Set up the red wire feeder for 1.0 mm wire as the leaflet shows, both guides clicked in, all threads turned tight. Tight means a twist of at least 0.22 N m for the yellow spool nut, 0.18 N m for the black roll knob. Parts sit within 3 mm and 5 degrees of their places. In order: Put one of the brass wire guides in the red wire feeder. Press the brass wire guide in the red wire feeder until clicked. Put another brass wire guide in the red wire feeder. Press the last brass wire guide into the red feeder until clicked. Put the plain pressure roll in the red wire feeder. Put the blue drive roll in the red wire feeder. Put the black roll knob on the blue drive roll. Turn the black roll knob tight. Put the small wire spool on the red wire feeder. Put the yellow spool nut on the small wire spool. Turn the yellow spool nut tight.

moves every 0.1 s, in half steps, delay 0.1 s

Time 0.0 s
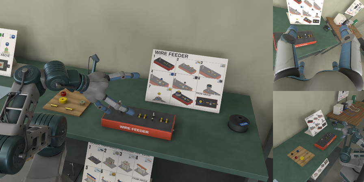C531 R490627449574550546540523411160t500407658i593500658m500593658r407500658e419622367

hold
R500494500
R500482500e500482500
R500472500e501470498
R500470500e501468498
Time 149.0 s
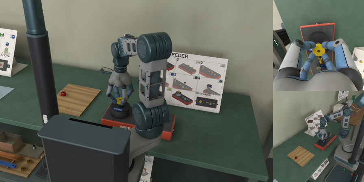C531 R487673511500600500598500522033t500475657i526500657m500527657r474500657e517580451

R503500503500610500500
R504500501500610500500
R504500501500598500500
R504500501501574498500
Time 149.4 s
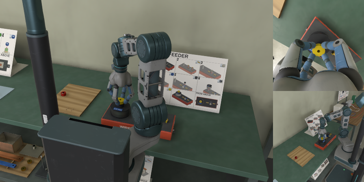C531 R487673511500600500584500446033t500475657i526500657m500527657r474500657e517580451

R502500501501544498500
hold
R502498501500504500500
hold
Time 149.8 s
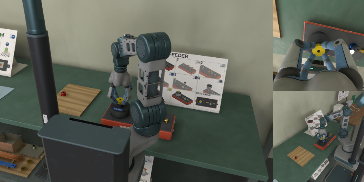C531 R487673511500600500566500425033t500475657i526500657m500527657r474500657e516580451

hold
Rt500505498i492500497m500490496r509500496
Rt500499500i501500500m500500499r501500500
Rt500498500i502500500m500502500r498500500
Rt500496500i504500500m500504500r496500500
R502500501t500492500i507500500m500507500r493500500
Rt500492500r493500499
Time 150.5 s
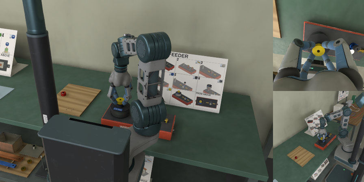C531 R487673511500600500566500425042t500470657i530500657m500532657r469500658e516580451

Rt500495500m500503500r496500500
hold
R501500498500476500500
R500500500500434500500
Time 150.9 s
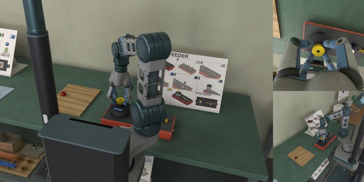C531 R487673511500600500571500429051t500465657i535500657m500535657r465500658e517580451

R500500500500402500500
R500500500500390500500
R500500500500388500500
R500500500500388500500
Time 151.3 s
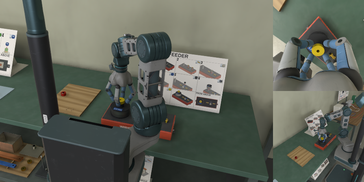C531 R487673511500600500600500497050t500465657i535500657m500535657r465500658e517580451

R500500500500390500500
R500500500500390500500
R500500500500390500500
R500500500500390500500
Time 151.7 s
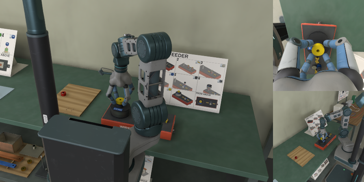C531 R487673511500600500571500570050t500465657i535500657m500535657r465500658e517580451

R500500500500388500500
R500500500500388500500
R500500500500390500500
R500500500500390500500
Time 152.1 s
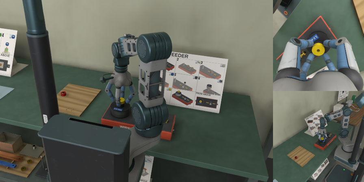C531 R487673511500600500498500600050t500465657i535500657m500535657r465500658e517580451

R500500500500390500500
R500500500501390498500
R500500500501390498500
R500500500500388500500
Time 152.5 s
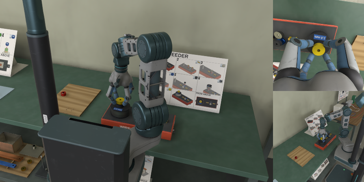C531 R487673511500600500427500568050t500465657i535500657m500535657r465500658e517580451

R500500500500388500500
R500500500500390500500
R500500500501390498500
R500500500501390498500
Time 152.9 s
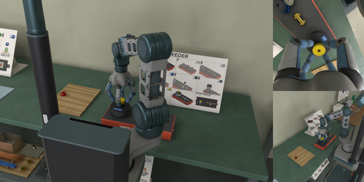C531 R487673511500600500400500493050t500465657i535500657m500535657r465500658e517580451

R500500500500390500500
R500500500500390500500
R500498500500390500500
R500498500500388500500
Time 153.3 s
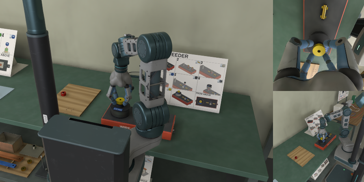C531 R487673511500600500436500423050t500465657i535500657m500535657r465500658e517580452

R500500500500402500500
R500500500500428500500
R500500500502458501500
R500500500502482501500
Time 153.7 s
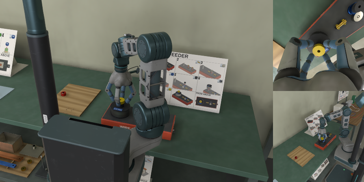C531 R487673511500600500485500401050t500465657i535500657m500535657r465500658e517580452

R501500498
hold
Rt500510500i490500500m500490500r510500500
Rt500503499i496500499m500495498r505500498
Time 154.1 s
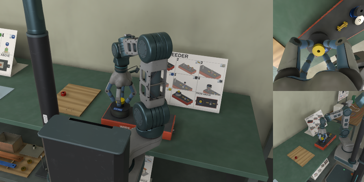C531 R487673511500600500487500401047t500467657i533500657m500533658r467500658e517580451

Rt500503500i497500500m500496500r504500500
Rt500504500i496500500m500495500r505500500
Rt500503501i497500501m500502501r503500501
Rt500504500m500502500r505500500
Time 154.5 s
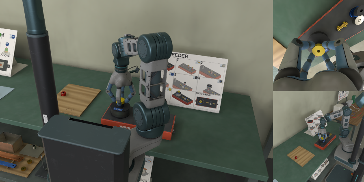C531 R487673511500600500487500401037t500473657i528500657m500529658r472500658e518580451

Ri499500500m500496499r503500499
Rt500506497i491500496m500488496r511500495
Rt500510495i484500493m500481493r517500492
Rt500511495i482500492m500481492r519500491
R500500500500524500500t500507497i489500495m500488495r513500494
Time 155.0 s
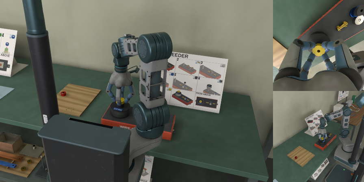C531 R487673511500600500487500401034t500475657i526500657m500527657r473500657e517580451

R500500500500564500500
R500500500500594500500i488500495m500487495r514500494
R500500500500604500500t500508497i486500494m500485494r515500494
R500500500500606500500t500509496i484500493m500483493r517500492
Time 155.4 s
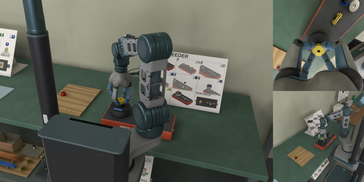C531 R487673511500600500442500419034t500474657i526500657m500527657r474500657e517580451

R499498502500606500500t500510496i483500492m500482492r518500492
R499498502500606500500
R499500502500606500500e505504504
R499498502500606500500
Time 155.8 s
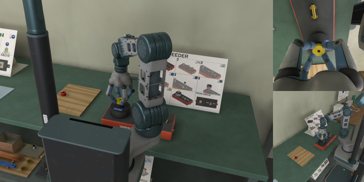C531 R487673511500600500402500482033t500475657i526500657m500527657r474500657e518580451

R499498502500606500500
R499500502499606502500
R501498503500606500500
R501498503500606500500
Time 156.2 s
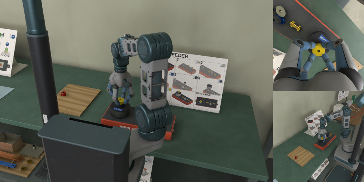C531 R487673511500600500417500556033t500475657i526500657m500527657r474500657e518581451

R500498504500606500500
R501498503502606501500
R501498503502606501500
R500498504499608502500
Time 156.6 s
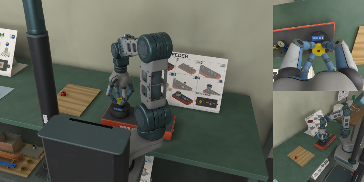C531 R487673511500600500480500598033t500474657i526500657m500527657r474500657e518581451

R500498504499608502500
R501498503500606500500i483499492r518499492
R501498503500606500500i483499492r518499492
R503498503502608501500i483499492r518499492
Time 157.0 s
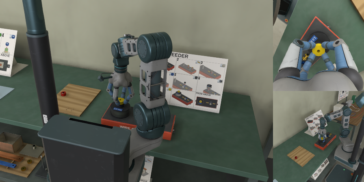C531 R487673511500600500545500589033t500474657i526500657m500527657r474500657e517580452

R503498503502608501500i483498492r518498492
R501498503500610500500i483498492m500483493r518498492
R501500503500612500500i483498492r518498492
R501500503500600500500i482498492m500483493r518498492
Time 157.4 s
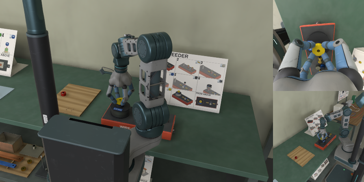C531 R487673511500600500597500525036t500472657i528500657m500527657r472500658e517580451

R499500502500576500500i483498492m500484493r519498491
R501500503500546500500i484498493r519498491
R500500500500522500500i485498493r519497491
Ri485497493r518497491
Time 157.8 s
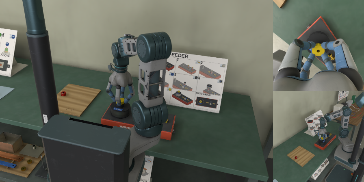C531 R487673511500600500598500480033t500473657i525500656m500526657r473500657e517580452

Ri485497493r519497491
Ri485497493r518497492
Ri485497493r518497492
Ri485497493r518497491
R501500503i485497493r519497491
Ri485496493r519496491
Ri485496493r518496492
Rt500512495i485496493r518496492
Ri485496494r518496492
Rt500509496i489497495m500489495r514497494
Rt500503499i496499498m500496498r505499498
Rt500499500i501500500m500501500r499500500
Rt500497500i503500500m500503500r497500500
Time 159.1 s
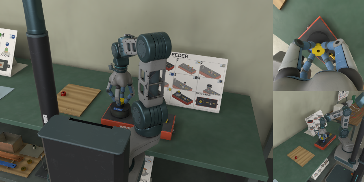C531 R487673511500600500598500479035t500473657i526500656m500527657r472500657e517580452

Rt500495500i505500500m500505500r495500500
R500502500t500491500i510500501m500509500r492500500
Ri508500501r492500500
Rt500496500r496500500
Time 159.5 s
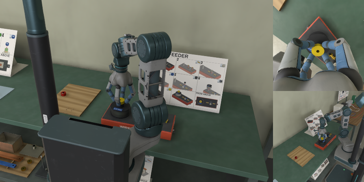C531 R488673511500600500597500478048t500466657i533500657m500533657r466500658e517580452

hold
hold
R500476500
R500450500503500499500
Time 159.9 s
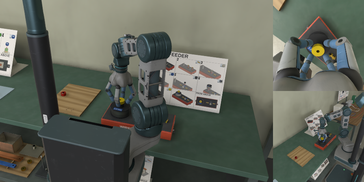C531 R487672511500600500597500477054t500463657i536500657m500537657r463500658e517580451

R500436500513500499500
R500434500522500498500
R500434504529500498500
R500438511533500498500
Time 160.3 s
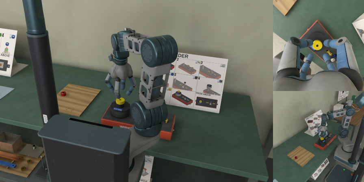C531 R488658512500599514597503478054t500463657i536500657m500537657r463500658e523581442

R500440517536500497500
R502440522537500497500
R502440529537500497500e533504504
R503440536536500495500e522500511
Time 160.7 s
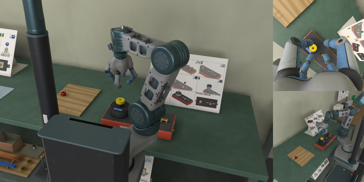C531 R488645517501592540597508479054t500463657i536500657m500537657r463500658e531583439

R503442542536500495500
R502446546536500497500
R502456539529500498500
R501468530520502497500
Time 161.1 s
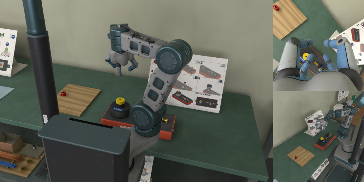C531 R488633526503580560598511481054t500463657i536500657m500537657r463500658e533583440

R500484517511502498500
hold
hold
hold
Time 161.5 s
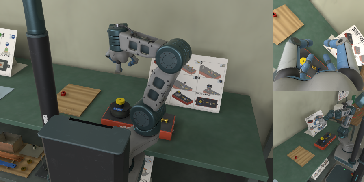C531 R488631529504577564598511481054t500463657i536500657m500537657r463500658e533583441

hold
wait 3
R500498500
hold
hold
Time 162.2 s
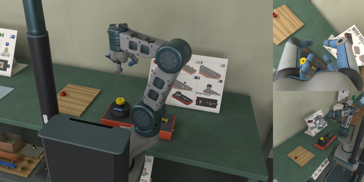C531 R488631529504577564598511481054t500463657i536500657m500537657r463500658e533583441

hold
hold
hold
hold
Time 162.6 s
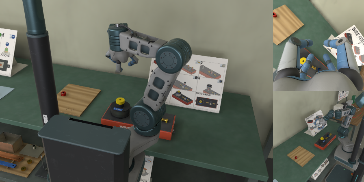C531 R488631529504577564598511481054t500463657i536500657m500537657r463500658e533583441

hold
hold
hold
hold
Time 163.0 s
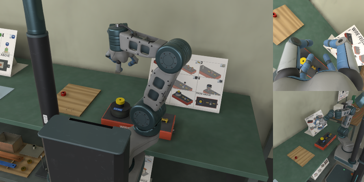C531 R488631529504577564598511481054t500463657i536500657m500537657r463500658e533583441

done
